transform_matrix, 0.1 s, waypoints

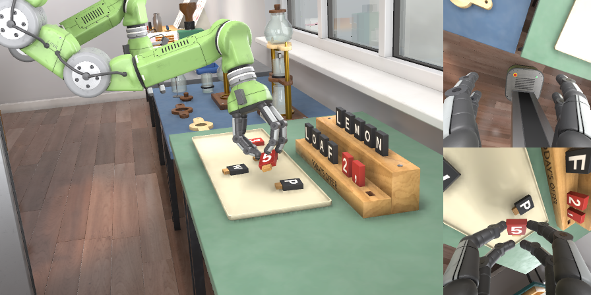R 451 -397 90, 8 -41 -91, 73 -60 34, 31, tips 18 -24 147, 18 23 147, -18 12 143, -18 -11 143. L 346 169 147, 6 -5 -100, 10 -99 5, 126, tips 18 74 147, 18 -74 147, -18 -74 147, -18 74 147. Base. Camera -14 -1406 460, 33 89 -31, 93 -36 -8
right matrix: 0.682 0.727 0.080 0.451 0.686 -0.598 -0.414 -0.397 -0.253 0.337 -0.907 0.090; gripper: 0.031; thumb: 0.018 -0.024 0.147; index: 0.018 0.023 0.147; middle: -0.018 0.012 0.143; ring: -0.018 -0.011 0.143
left matrix: 0.994 0.097 0.059 0.346 0.099 -0.994 -0.049 0.169 0.054 0.054 -0.997 0.147; gripper: 0.126; thumb: 0.018 0.074 0.147; index: 0.018 -0.074 0.147; middle: -0.018 -0.074 0.147; ring: -0.018 0.074 0.147
base: 0.000 0.000 0.000

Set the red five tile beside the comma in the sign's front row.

right matrix: 0.782 0.603 0.158 0.462 0.612 -0.697 -0.374 -0.426 -0.115 0.389 -0.914 0.095; gripper: 0.017; thumb: 0.018 -0.012 0.143; index: 0.018 0.007 0.141; middle: -0.018 0.008 0.142; ring: -0.018 -0.007 0.142
left matrix: 0.994 0.096 0.059 0.346 0.099 -0.994 -0.048 0.169 0.053 0.054 -0.997 0.147
